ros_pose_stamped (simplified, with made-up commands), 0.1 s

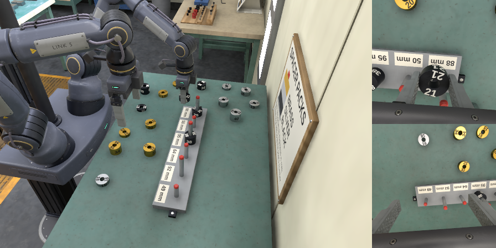R 409 -177 1180, 0 0 -100, 0 100 0, 110. L 496 175 973, 0 0 -100, 1 100 0, 44. Base. Camera 670 -739 1666, -13 73 -67, 98 19 1
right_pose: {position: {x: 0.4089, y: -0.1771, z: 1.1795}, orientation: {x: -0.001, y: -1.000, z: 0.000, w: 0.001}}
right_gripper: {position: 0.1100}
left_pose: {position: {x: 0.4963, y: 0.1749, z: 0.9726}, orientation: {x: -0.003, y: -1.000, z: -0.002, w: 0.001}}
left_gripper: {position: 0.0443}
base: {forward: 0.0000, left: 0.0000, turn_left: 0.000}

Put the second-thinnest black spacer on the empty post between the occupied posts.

right_pose: {position: {x: 0.4091, y: -0.1772, z: 1.1794}, orientation: {x: -0.001, y: -1.000, z: 0.000, w: 0.001}}
left_pose: {position: {x: 0.5300, y: 0.1348, z: 0.9758}, orientation: {x: -0.016, y: -1.000, z: -0.001, w: -0.003}}
left_gripper: {position: 0.0248}
